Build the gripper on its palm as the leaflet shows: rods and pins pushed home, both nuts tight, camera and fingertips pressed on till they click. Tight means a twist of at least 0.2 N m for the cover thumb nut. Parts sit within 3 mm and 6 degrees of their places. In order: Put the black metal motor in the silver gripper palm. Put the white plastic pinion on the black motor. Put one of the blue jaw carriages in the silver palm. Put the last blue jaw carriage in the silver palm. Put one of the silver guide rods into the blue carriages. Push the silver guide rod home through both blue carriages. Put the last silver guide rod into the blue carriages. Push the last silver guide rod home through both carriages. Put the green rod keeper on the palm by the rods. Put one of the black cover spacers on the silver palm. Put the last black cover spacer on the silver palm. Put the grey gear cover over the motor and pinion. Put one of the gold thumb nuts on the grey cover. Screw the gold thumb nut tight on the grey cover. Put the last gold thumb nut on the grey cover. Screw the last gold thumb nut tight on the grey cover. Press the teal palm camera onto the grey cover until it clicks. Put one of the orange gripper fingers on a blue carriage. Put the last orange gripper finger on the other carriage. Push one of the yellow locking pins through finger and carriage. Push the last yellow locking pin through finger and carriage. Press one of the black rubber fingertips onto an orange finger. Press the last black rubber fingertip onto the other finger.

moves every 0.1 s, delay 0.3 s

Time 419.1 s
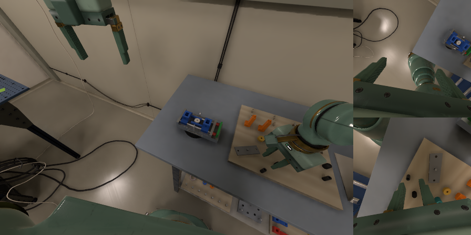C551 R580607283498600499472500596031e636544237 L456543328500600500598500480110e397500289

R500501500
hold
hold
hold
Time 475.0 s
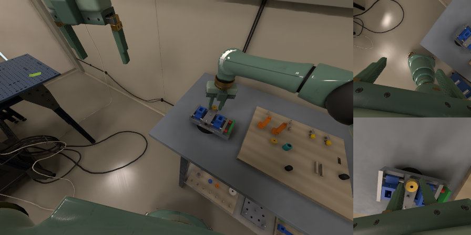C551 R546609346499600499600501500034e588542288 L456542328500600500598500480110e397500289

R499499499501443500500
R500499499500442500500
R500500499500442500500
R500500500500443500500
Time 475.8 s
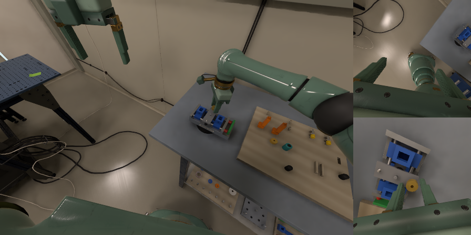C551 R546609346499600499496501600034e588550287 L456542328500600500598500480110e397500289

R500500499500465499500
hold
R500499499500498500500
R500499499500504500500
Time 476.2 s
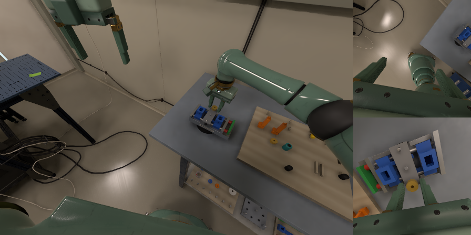C551 R546609346499600500418500557032e588554287 L456542328500600500598500480110e397500289

R500499500500524500500
R500499500500545500500
R500500500500555500500
R500500500500557500500e502488501
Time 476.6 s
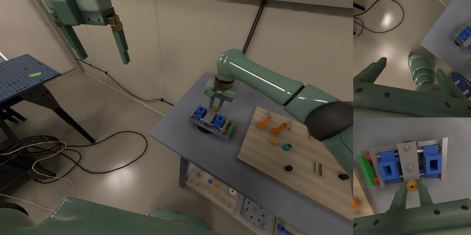C551 R546609346500600500412500548024e588555286 L456542328500600500598500480110e397500289

R500500500500557500500
R500500500500557500500
R501500500500556500500
R501500500500556500500
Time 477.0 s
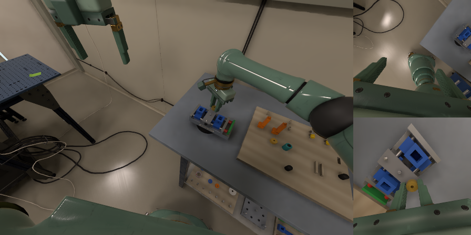C551 R545609346500600499467500594024e588551287 L456542328500600500598500480110e397500289

R501500500500557500500
R501500500500556500500
R501500499500556500500
R501500499500557500500e500487501
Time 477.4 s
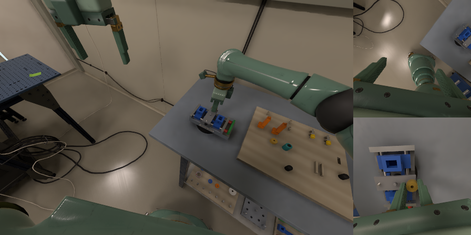C551 R546609346500600499548501587024e588547288 L456542328500600500598500480110e397500289

R501500499500557500500
R501500499500556500500
R501500499500556500500
R501500499500557500500
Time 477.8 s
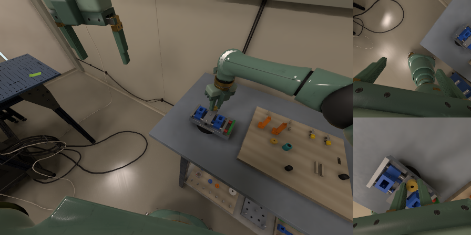C551 R546610346500600499597501522024e588543288 L456543328500600500598500480110e397500289

R501500499500557500500
R501500499500557500500
R500500499500557500500e497485500
R500500499500553500500
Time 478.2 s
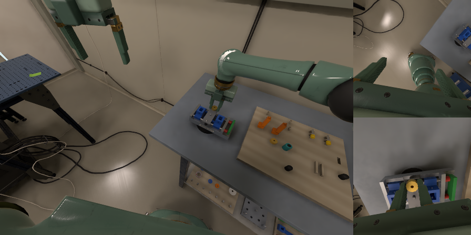C551 R546610346499600499583500444024e588539289 L456543328500600500598500480110e397500289

R500499499500534500500
hold
hold
hold
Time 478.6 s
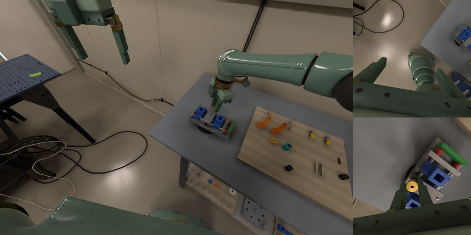C551 R546610346499600499514499401024e586533289 L456542328500600500598500480110e397500289

R501499499500500500515
R501499499500500500510
hold
hold
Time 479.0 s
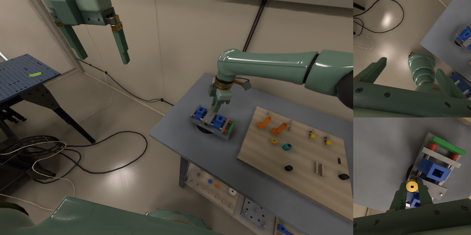C551 R546610346499600499504499400024e586533289 L456542328500600500598500480110e397500289

R499500499500487500500
R499500499500463500500
R500500500500446500500
R501500500500441500500
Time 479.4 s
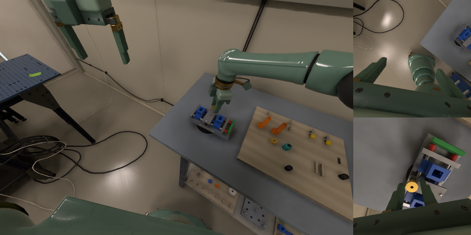C551 R546609345499600499505499400034e586533289 L456542328500600500598500480110e397500289

R500500500500440500500
R500499500500440500500
R500499500500441500500e501508499
R500500499500441500500
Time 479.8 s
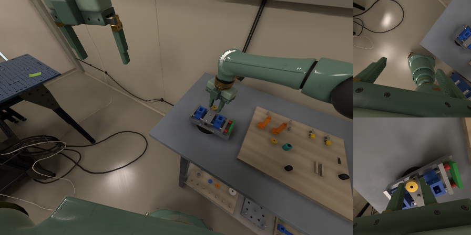C551 R546610346499600499574500432034e588537289 L456542328500600500598500480110e397500289

R500500499500441500500
R500500500500441500500
R499500500501441500500
R499500499501441500500
